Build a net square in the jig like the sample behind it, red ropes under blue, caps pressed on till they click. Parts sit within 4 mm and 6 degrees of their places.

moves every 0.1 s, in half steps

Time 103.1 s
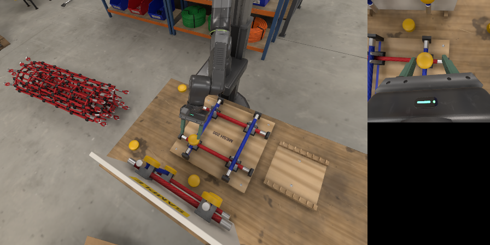C559 R486676340478585453409500543068e528569434

R426492507502508498500
R408496507504510498500
R398498507502512500500
R396500507502512500500
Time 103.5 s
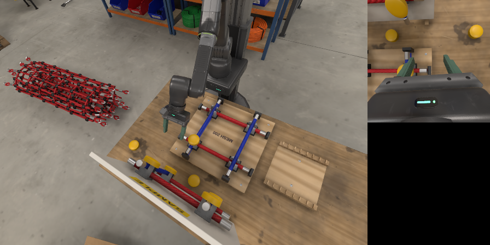C559 R465675341475586456413500549076e521571431

R396500507504512498500
R396498507504514500500
R396502509502514500500
R396508509502512500500
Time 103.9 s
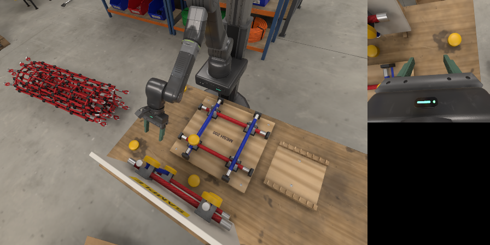C559 R442676342473588461418500558076e510576426

R398520507502512498500
R404534506502512498500
R414544507502512500500
R428548507502512500500
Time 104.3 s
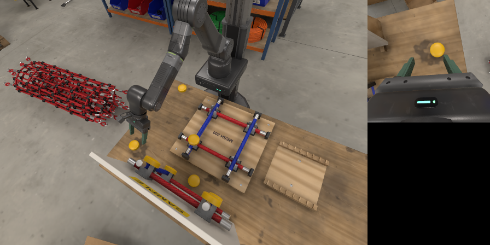C559 R422685343471589465424501565076e498584420

R446542505502508500500
R464530502500506500500
R480518502
R490508503500502500500
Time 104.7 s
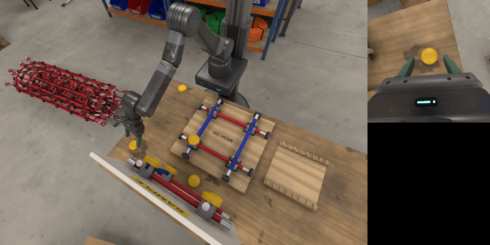C559 R414691344470589467426501568076e491590416

R496502502
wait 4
R502498500
hold
R502498500
hold
hold
hold
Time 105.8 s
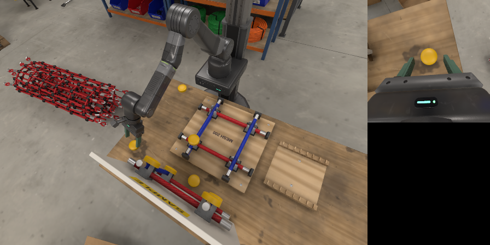C559 R414691343470589467426501568076e491590416

R500508498
R498520496500500502500
R495530493
R495534493
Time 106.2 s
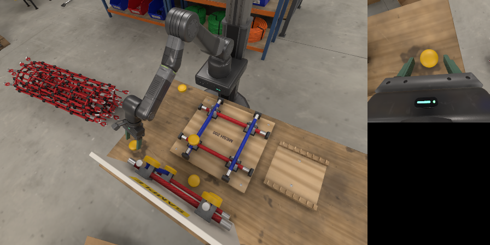C559 R413696342469589467426500568076e489593413

R495528495
R498518496
R500508500
hold
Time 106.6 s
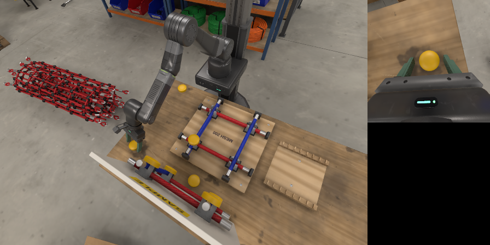C559 R412700341469589467426500568076e488596411

hold
R500498502500500500460
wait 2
R502500500
hold
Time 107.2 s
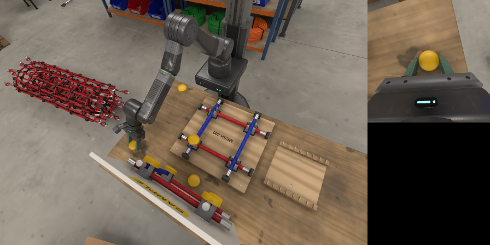C559 R412700341469589467426500568052e488596411

hold
hold
hold
R500484502
R502466502500498498500
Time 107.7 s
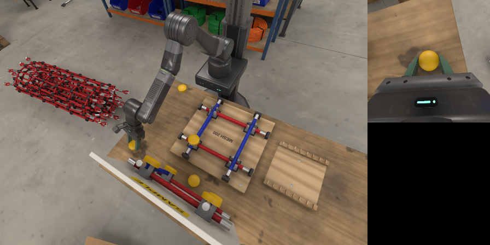C559 R412698341470589467426500568051e488595412

R502442502500496500500
R504426503500496500500
R517418506500494500500
R532422512500494500500
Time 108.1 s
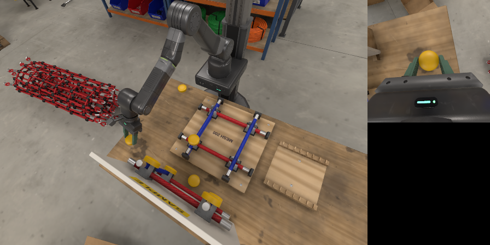C559 R415682342471589466424500565051e492589417

R551438520500494500500
R570458526500494500500
R586478530500492500500
R595490535500492500500
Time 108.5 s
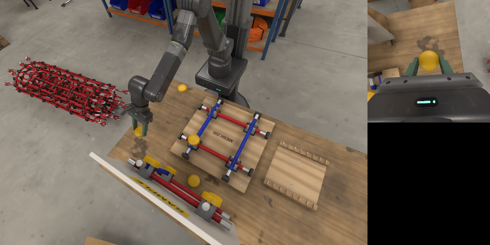C559 R431675348473589464420500560051e502579426

R599498538500492500500
R599500538500492498500
R599500536500492498500
R599498536502492500500
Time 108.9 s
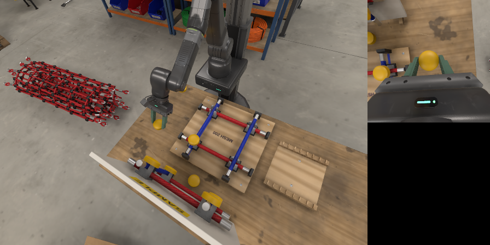C559 R453675356475589462417500556051e514570436

R599498538502492500500
R599498538500494498500
R599500538500492498500
R599500538500492500500
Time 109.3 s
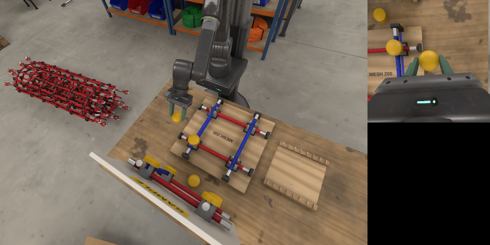C559 R475675364477589461414500551051e525565447

R599500538500492500500
R599498536500492498500
R597498536500492498500
R597500536500492500500
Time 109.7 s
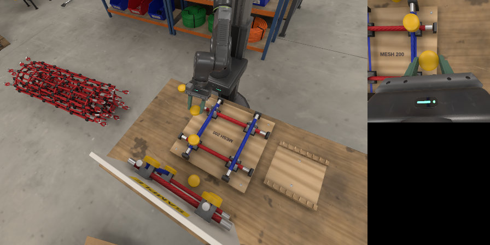C559 R497674372479589460411500546051e532562459

R595500536500492500500
R589500533500494498500
R572508525502494498500
R553516518502494498500
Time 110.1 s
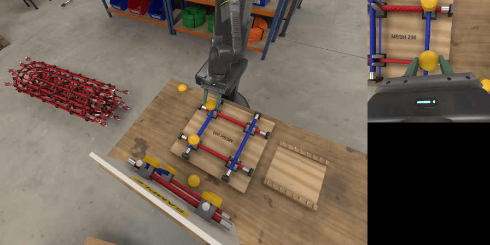C559 R514676379481589459409500541051e536561468

R530526510
R513530506500498500500
R504524501500498500500
R502514500
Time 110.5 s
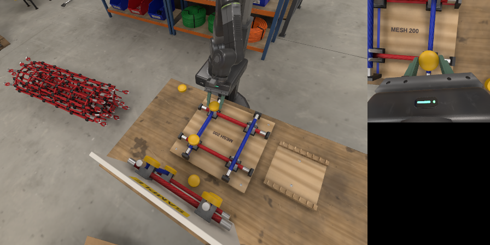C559 R518681380482590459408500540051e536561465

hold
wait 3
R498500500
R496500500
hold
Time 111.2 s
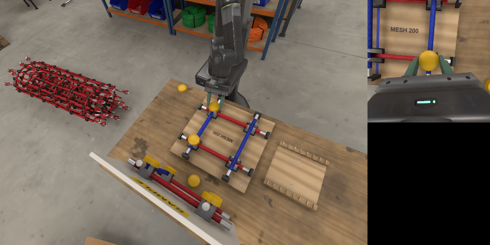C559 R517682380482590459408500540051e536561464

R498500500
hold
hold
R500504502
R500508502
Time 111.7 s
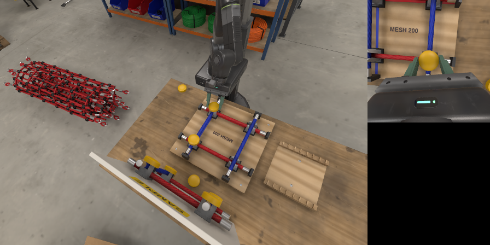C559 R517682380482590459408500540051e536561463

R498510500
R498510500
R500510502
R500510502
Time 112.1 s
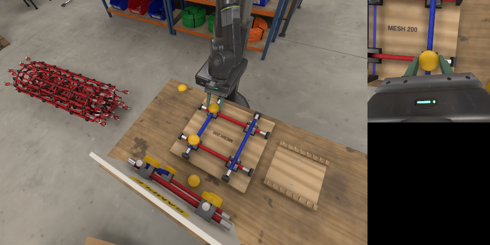C559 R517685380482590459408500540051e536561461

R500510500
R498510498
R498514498
R498516496
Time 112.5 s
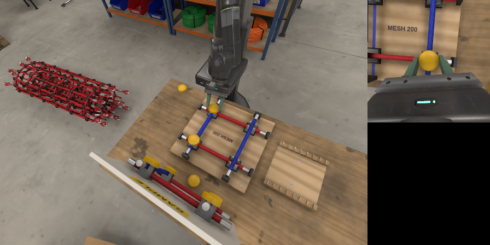C559 R517685380482589459408500540051e536562459

R497520494
R497522494
hold
hold
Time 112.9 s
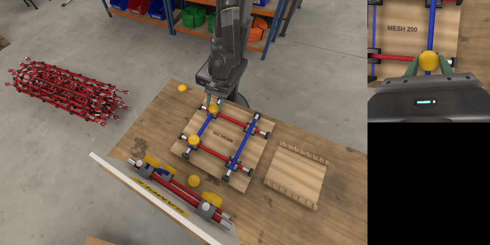C559 R517685379482589458408500540051e536562459

R498514496
R498506500
R498498502502500500500
R500492502
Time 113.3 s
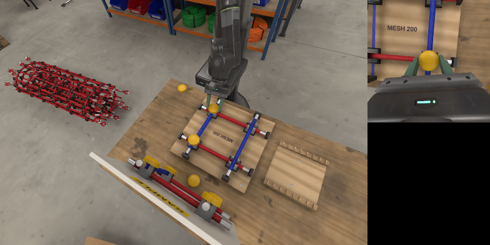C559 R517685380482589459408500540051e536562460

R500492502
hold
hold
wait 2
R500502500
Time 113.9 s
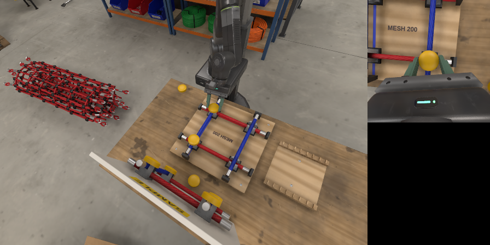C559 R517685380482589459408500540051e536562461

R500504500500500500517
hold
R498500502
hold
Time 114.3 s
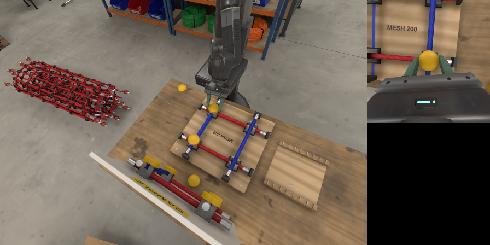C559 R517685380482589459408500540059e536562460

R500500502
hold
hold
hold
R500486504
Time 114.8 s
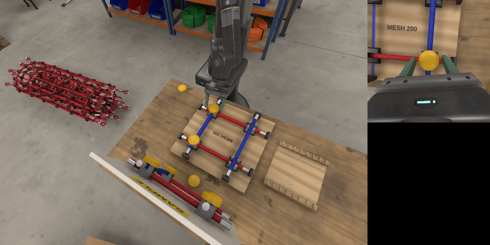C559 R517685380482589459408500540068e536562460

R501470508
R500456514
R493452523
R478462533
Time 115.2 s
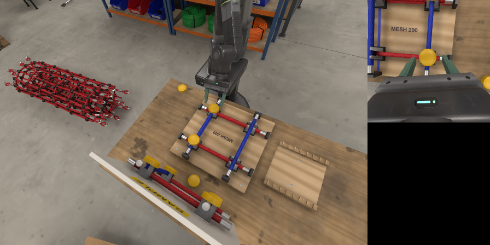C559 R517677383482589459408500540068e535561472

R459480543498502500500
R442492556498504500500
R430498565
R424500572500504502500
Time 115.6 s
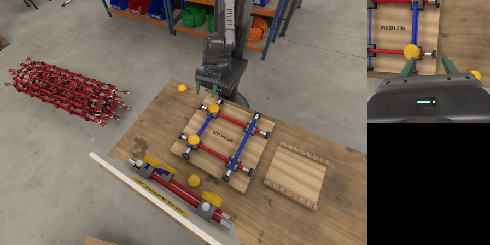C559 R505674395482589458409501541068e536561485

R422500572498506502500
R425506574498506502500
R427514576
R433526579500504502500
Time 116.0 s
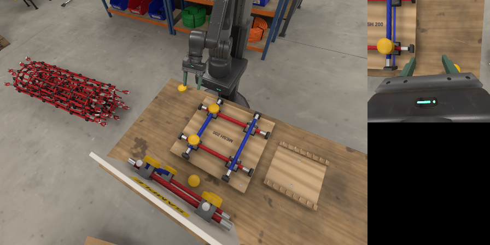C559 R489675411480588457410501544068e542562491

R441538580500506502507
R453550574500506502500
R462556567500504502500
R472548554500504502500
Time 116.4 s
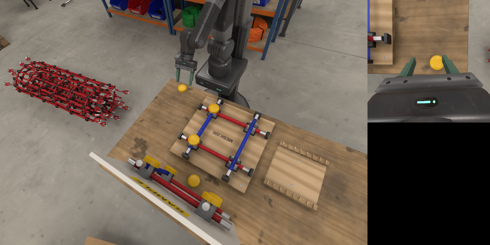C559 R479685427478587457412501547076e541561482

R483534538
R491522523
R496514513
R499506506500500500500
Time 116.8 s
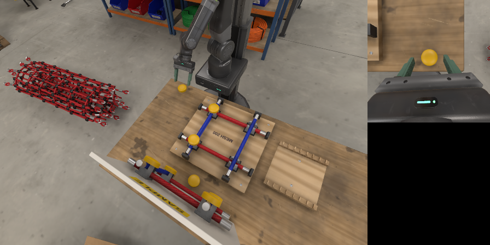C559 R476691433477587457412500548075e536560476

hold
hold
hold
hold
hold
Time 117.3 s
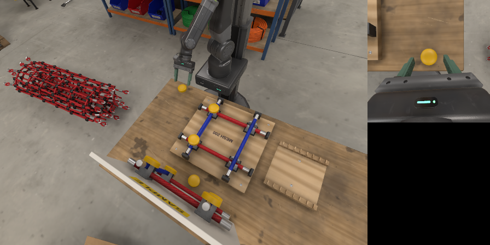C559 R476691433477587457412500548075e536560476

R502500498
hold
hold
hold
R500510496
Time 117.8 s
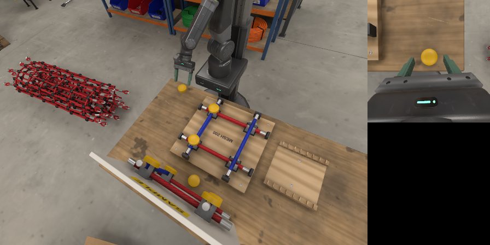C559 R476691433477587457412500548075e536560476

R497522492
R495532491
R495534491
R495528493
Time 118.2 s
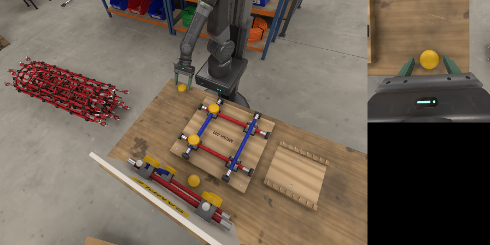C559 R475698431477587457412500548075e527561469

R497520494
R500510498
hold
hold
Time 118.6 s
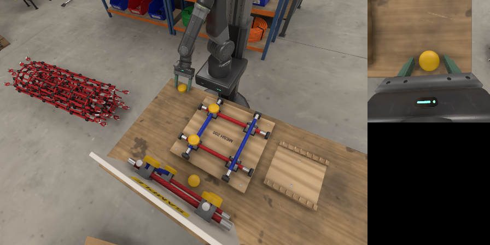C559 R475700430477587457412500548075e522562467

R502500500500500500460
hold
R500502500
hold
hold
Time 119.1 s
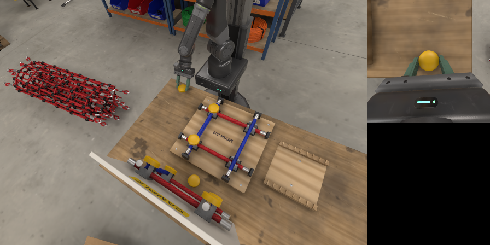C559 R475700430477587457412500548052e522562466

hold
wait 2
R500484500
R502464500
R502440498500498500500
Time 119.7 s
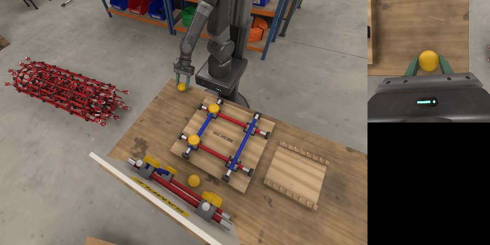C559 R475695430477587457412500548052e528561470

R503424494500496500500
R508418483500496500500
R512424466500496500500
R519444441500496500500
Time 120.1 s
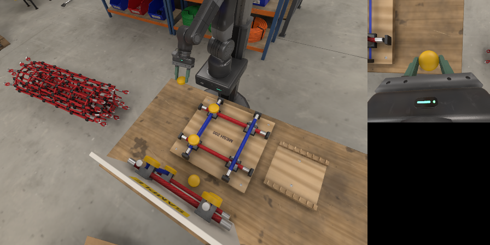C559 R477678425478588457411500545052e545561485

R526464420500496500500
R535482405500496500500
R542494400498494500500
R552502403498494498500
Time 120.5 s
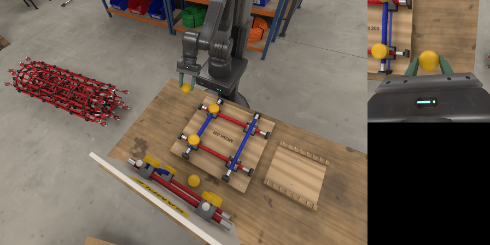C559 R485674404480588456409499541052e540561485

R563502409498494498500
R574500418498494500500
R584502427498494498500
R591502436500494498500
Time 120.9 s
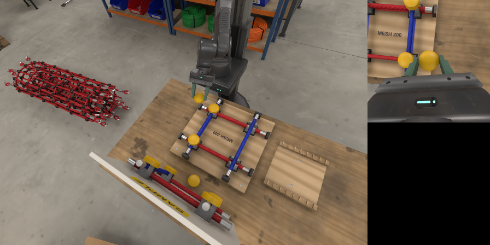C559 R502674387481588455407499537052e535560477

R594502442500494498500
R594502444500494498500
R594502444500494498500
R596502444500494498500
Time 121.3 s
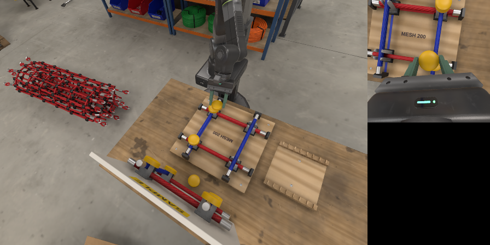C559 R523674374483588455406499533052e536561469

R594504446500494498500
R594502444500494498500
R594502444500494498500
R592502446
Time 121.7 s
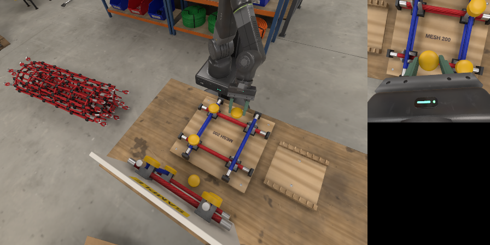C559 R544674362485588454404499529052e541562458

R584502449500496498500
R569506457500494498500
R553514469
R532524482500496500500
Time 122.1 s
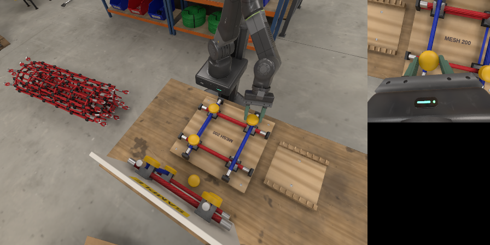C559 R559677353487588454404500527052e548565448

R513532492
R504526500
R500514502
R498504502
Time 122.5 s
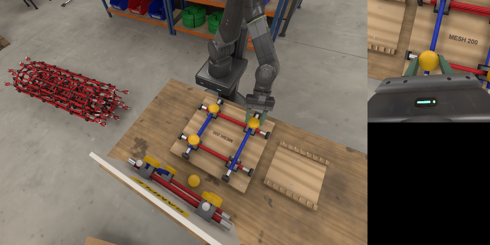C559 R560682353487588454403500526052e551567443

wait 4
R496498502
hold
hold
R498498502
hold
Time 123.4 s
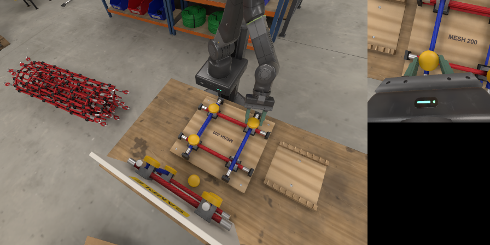C559 R559682353487588454403500526052e551567443

hold
R498504500
R498508500
R498510502
R500508502
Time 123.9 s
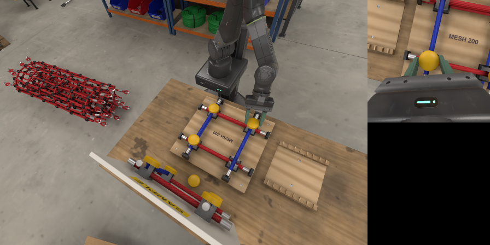C559 R559683353487588454403500526052e551567442

R498508502
R498510500
R498510500
R498512498
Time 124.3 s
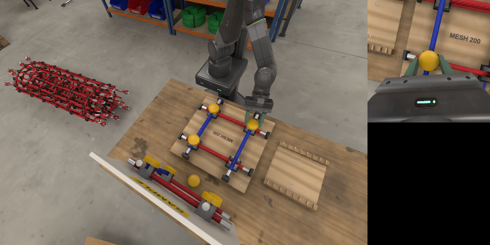C559 R559685353487588453403500526052e552568441

R498514496
R497520494500500500500
R497522492
R495526493
